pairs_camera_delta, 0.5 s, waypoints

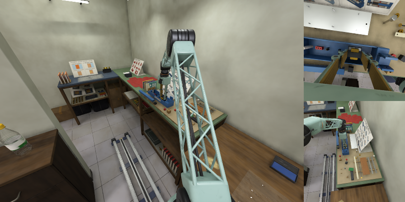R 127 -51 1154, 0 85 53, 53 45 -72, 57. Base. Camera 648, 0 -85 -53

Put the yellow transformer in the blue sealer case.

position x=+0 y=+4 z=+2 rotation rx=-0.1 ry=+0.2 rz=+0.1 grip=-9
